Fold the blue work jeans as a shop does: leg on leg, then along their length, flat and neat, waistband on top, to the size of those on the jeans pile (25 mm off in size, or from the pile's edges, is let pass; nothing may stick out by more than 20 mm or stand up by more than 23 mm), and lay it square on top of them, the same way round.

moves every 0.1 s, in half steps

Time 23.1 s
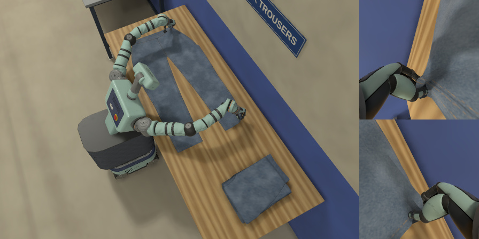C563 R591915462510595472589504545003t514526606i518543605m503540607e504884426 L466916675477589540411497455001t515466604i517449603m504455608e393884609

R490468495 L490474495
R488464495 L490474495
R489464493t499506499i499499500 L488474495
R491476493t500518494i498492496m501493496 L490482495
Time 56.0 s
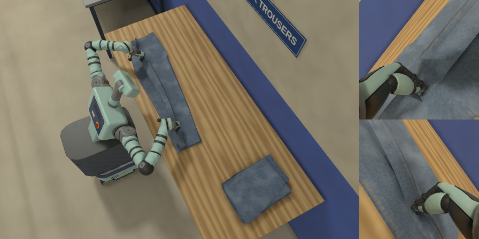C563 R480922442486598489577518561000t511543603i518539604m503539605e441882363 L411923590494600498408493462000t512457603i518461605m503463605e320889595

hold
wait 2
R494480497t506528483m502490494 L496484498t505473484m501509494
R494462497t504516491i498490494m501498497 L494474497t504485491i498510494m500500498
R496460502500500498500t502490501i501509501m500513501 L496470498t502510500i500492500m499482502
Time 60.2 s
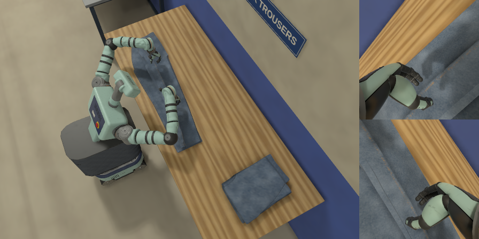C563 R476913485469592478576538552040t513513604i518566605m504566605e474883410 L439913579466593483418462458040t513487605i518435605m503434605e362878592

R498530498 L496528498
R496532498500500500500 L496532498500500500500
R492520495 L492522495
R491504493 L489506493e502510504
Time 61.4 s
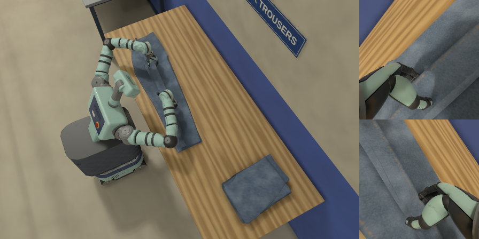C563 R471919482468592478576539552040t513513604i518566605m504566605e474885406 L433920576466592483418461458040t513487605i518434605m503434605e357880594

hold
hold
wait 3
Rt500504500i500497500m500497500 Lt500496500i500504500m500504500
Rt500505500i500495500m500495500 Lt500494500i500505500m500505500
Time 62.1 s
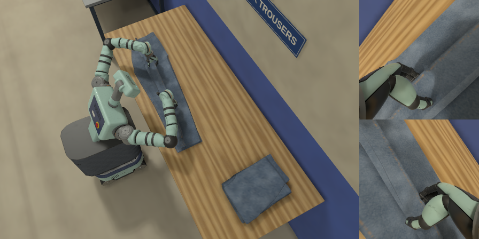C563 R471920482468592478576539552039t513514604i518565605m504565605e474885406 L433920576465592483418461458038t513487605i518435605m503435605e357880594

Rt500505500m500495500 L498496498i500505500m500505500
Rt500504500i500495500m500495500 Lt500494500i500505500m500505500
Rt500504500i500495500m500495500 Lt500495500i500505500m500505500
Rt500504500i500495500m500495500 Lt500495500i500505500m500505500
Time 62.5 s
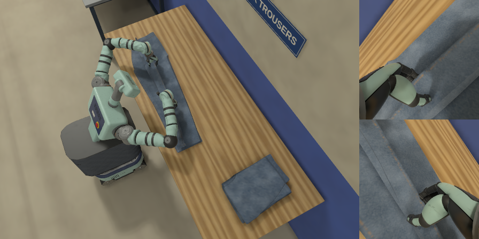C563 R471920482468592478576539552027t513519604i518559605m504559605e474885406 L433920576465592483418461458025t513480605i518442605m503442605e357880594

Rt500504500i500495500m500495500 Lt500494500i500506500m500505500
Rt500504500i500495500m500495500 Lt500495500i500506500m500505500
Rt500504500i500495500m500495500 Lt500494500i500506500m500506500
Rt500504500i500495500m500495500 Lt500494500i500506500m500506500
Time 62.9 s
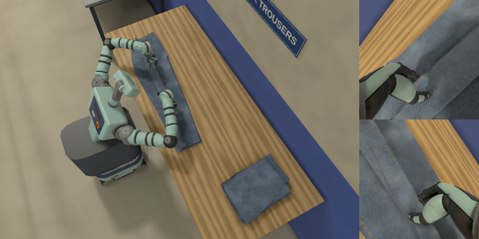C563 R471920482468592478576539552016t513524605i518553605m504552605e474885406 L433920576465592483418461458012t513473605i518449606m503448606e357880594

Rt500505500i500495500m500495500 Lt500494500i500506500m500506500
Rt500505500i500495500m500495500 Lt500494500i500506500m500506500
Rt500505500i500494500m500495500 Lt499493499i500507499m500506499
Rt500505500i500494500m500494500 Lt499493499i500507498m500506499
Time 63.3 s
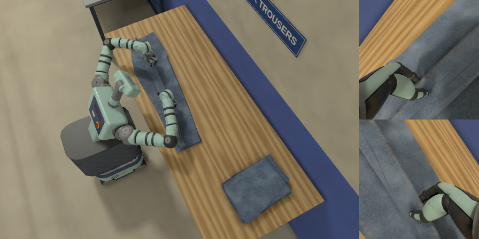C563 R471920482468592478576539552005t513529605i518547606m504546606e474885406 L433920576465592482418461458001t513469606i518454606m503455606e357880594

Rt500505500i500494500m500494500 Li500507498m500506499
Rt500505500i499493499m500494500 Lt500496499i499503499m500507499
Rt500507500i499493498m500495500 Lt500486496i498508498m501504498
Ri499496499m500497499 Lt502473489i498516493m501508495
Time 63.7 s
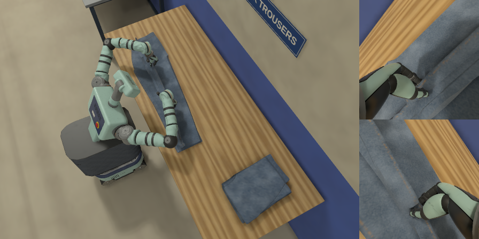C563 R471920482468592478576539552000t513531606i518543606m503541607e474885406 L433920576465592482418461458001t513470606i518455606m503458607e357880594

Rt501518493i498488495m501493496 Lt504462481i497524488m501511493
Rt503530485i497479490m501488493 Lt505461479i499525487m501513492
Rt505538478i497474485m501485491
Ri498476486
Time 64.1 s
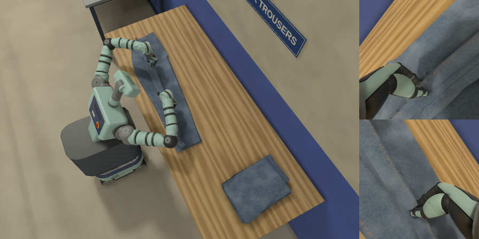C563 R471920482468592478576539552000t512531606i518541605m504539606e474885406 L433920576465592482418461458000t513468606i518455606m505457606e357880594

Rt505538479m501487492
hold
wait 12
R494494497505500494500 L498492500503500494500
R492490495507502489500e500508496 L496486500505500488500
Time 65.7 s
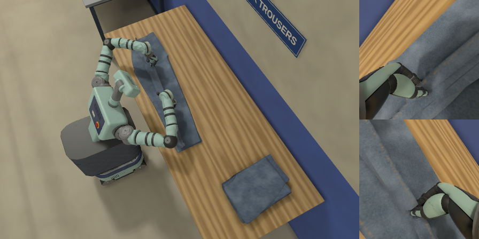C563 R470919482469593479577537553000t512532606i518541605m503539606e474885406 L433919577467593483417463458000t513468606i518455606m504457606e357880595

R488486495510502485500 L494482497508500485500
R488486495512502481500 L494482499510500483500
R488484495514504479500 L494480499510500481500
R486484495514504479500 L494480499510500481500
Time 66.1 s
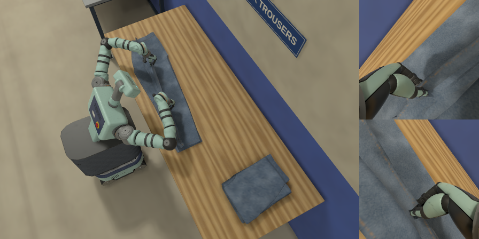C563 R469917482482598488582521553000t512532606i518541605m503539606e473885402 L433916577479597490413477456000t513468606i518455606m504457606e351880595

R488486495512502479500 L494482501510500483500
R488486495512502481500 L494484501508500483500
R490488495512502485500 L494484499508500485500
R490490497509502487500 L494486499507500487500
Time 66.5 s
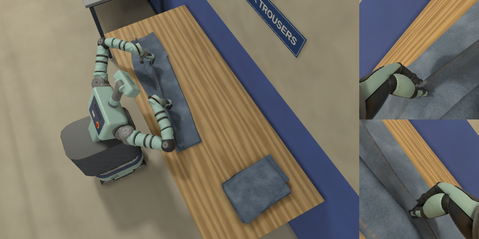C563 R467915481496600498585504553000t512532606i518541605m503539606e471884399 L432913577492600496411492455000t513468606i518455606m504457606e346880596

hold
L498496500
R498496498500500500500
R498496498
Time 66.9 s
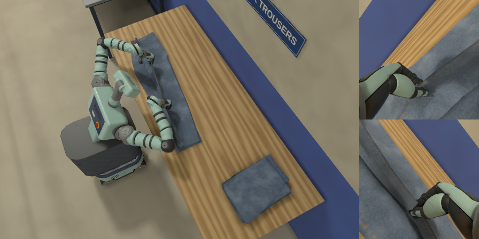C563 R467914481500600500585500553000t512532606i518540605m503539606e471884399 L432913577495600498411495455000t513468606i518455606m504457606e345881596

hold
hold
hold
R502498500 B499500500
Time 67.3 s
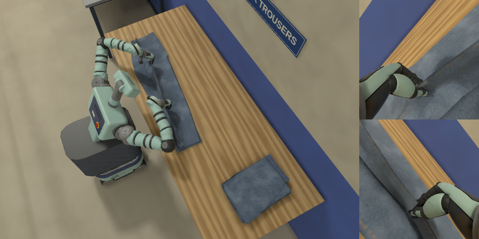C563 R467914481500600500585500553000t512532606i518540605m503539606e471884399 L432912577496600498411495455000t513468606i518455606m504457606e345880596

R506498501 B497500500
R506496503 B495500500
R510494505 B493500500
R516496506 B491500500
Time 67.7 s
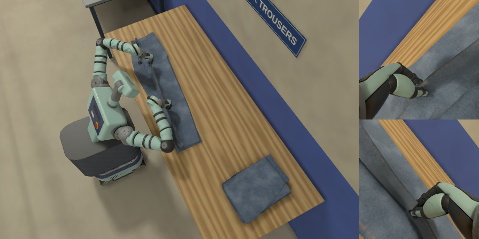C563 R467914481499600500585500553000t512532606i518540605m503539606e470884398 L430912576495600498411495455000t513468606i518455606m504457606e343880595

R517498508 B489500500
R519496510 B487500500
R521496510 B486500500
R523496510 B486500500
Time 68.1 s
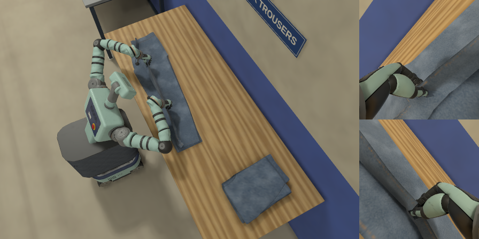C563 R467914481499600500585500553000t512532606i518540605m503539606e466886398 L425912574495600498411495455000t513468606i518455606m504457606e338881593

R525496513 B485500500
R527496513 B485500500
R525496511 B485500500
R525498513 B485500500
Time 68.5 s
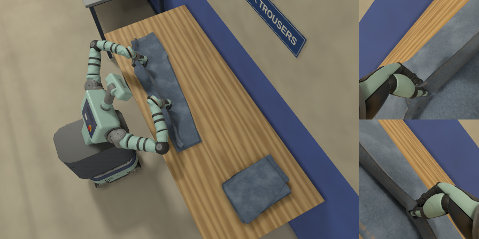C563 R467914481499600500585501553000t512532606i518540605m503539606e461888397 L420912571495600498411495455000t513468606i518455606m504457606e332880590

R525496513 B485500500
R523496510 B486500500
R519496508 B487500500
R517498508 B489500500
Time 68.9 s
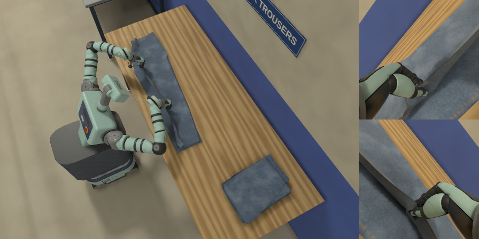C563 R467914481499600500585500553000t512532606i518540605m503539606e457889397 L414913568495600498411495455000t513468606i518455606m504457606e327880587

R515498508 B491500500
R514496505 B492500499
R508496503 B494500499
R502496500 B496500500
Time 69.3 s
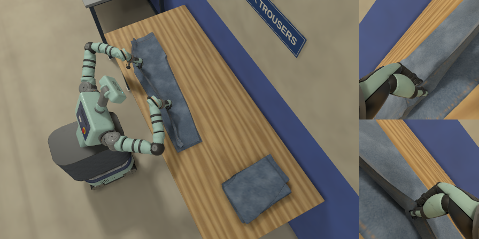C563 R467914481500600500585500552000t512532606i518540605m503539606e454890396 L411913566495600498411495455000t513468606i518455606m504457606e324881585

hold
hold
R500496498
hold
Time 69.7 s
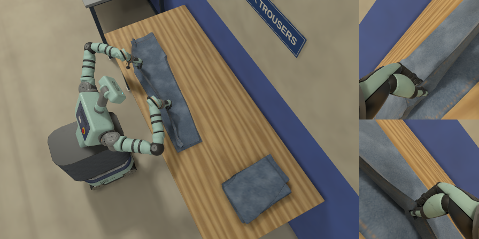C563 R467914481500600500585500552000t512532606i518540605m503539606e454890396 L411913566495600498411495455000t513468606i518455606m504457606e323881585

hold
hold
hold
R492496495502500498500 L496498498502502496500
R488496495503500494500 L492498495503502494500
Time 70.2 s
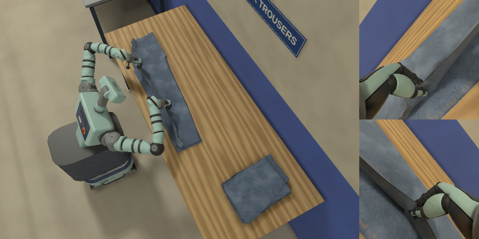C563 R466914481500600501585499552000t512532606i518540605m503539606e453890396 L411913566497600499411496455000t513468606i518455606m504457606e323881585

R485498492503502492500 L490498495503504492500
R483498492505502492500 L490500495505504490500
R483498490505502492500 L488502495505504488500
R481498490505502492500 L488502495505504488500
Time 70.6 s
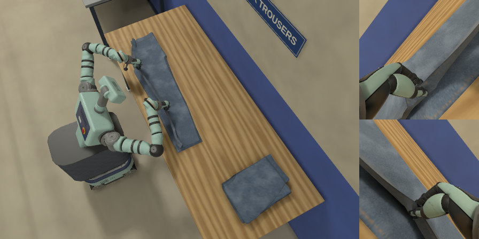C563 R463915479506600504586493551000t512532606i518540605m503539606e453890393 L409914565504600502409504458000t513468606i518455606m504457606e318882586

R481498492505500490500 L488502495505506488500
R481498490507500491500 L488504495505506488500
R481500490507502491500 L488504495505506486500
R481502492505502488500 L490504495505506486500
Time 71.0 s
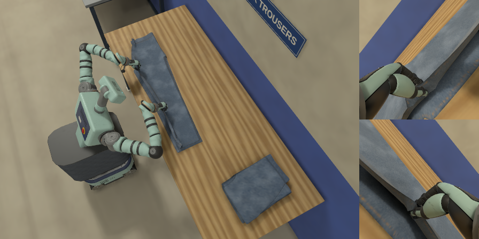C563 R460915478514599509585484550000t512532606i518540605m503539606e452890391 L407915565514599506409515462000t513468606i518455606m504458606e312884586

R483502492505504488500 L490504495505506486500
R483502492507504489500 L488506497505506486500
R485504492505502488500 L488506497503506488500
R485506492505502490500 L490506495503506488500
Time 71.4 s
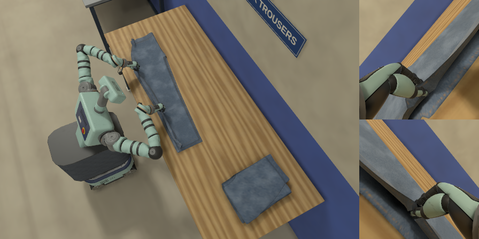C563 R457916476523596512584474547000t512532606i518540605m503539606e452890390 L406917564524597509409525467000t513468606i518455606m504458606e306886586

R487508493505504490500 L492506497503506488500
R486508495505504490500 L492506497503506488500
R488508495505502490500 L492506497505506488500
R488508497503502492500e509524509 L492506497503506490500
